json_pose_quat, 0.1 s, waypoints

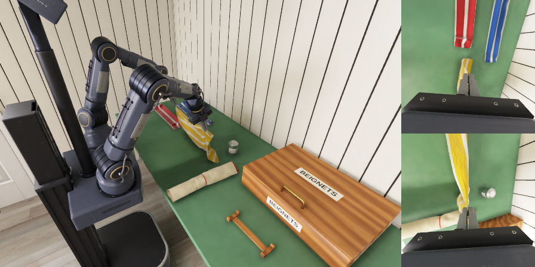R 522 -121 222, 34 0 -94, 94 -1 34, 3. L 523 220 221, 34 0 -94, 94 0 34, 2. Base. Camera 14 -899 794, 44 71 -55, 85 -53 -1
{"right": {"position": [0.522, -0.121, 0.222], "rotation": [0.120, 0.699, 0.694, 0.123], "gripper": 0.003}, "left": {"position": [0.523, 0.220, 0.221], "rotation": [0.121, 0.696, 0.696, 0.124], "gripper": 0.002}, "base": [0.000, 0.000, 0.000]}

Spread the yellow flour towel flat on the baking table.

{"right": {"position": [0.502, -0.112, 0.210], "rotation": [0.109, 0.698, 0.700, 0.111]}, "left": {"position": [0.502, 0.229, 0.209], "rotation": [0.110, 0.698, 0.700, 0.109]}}
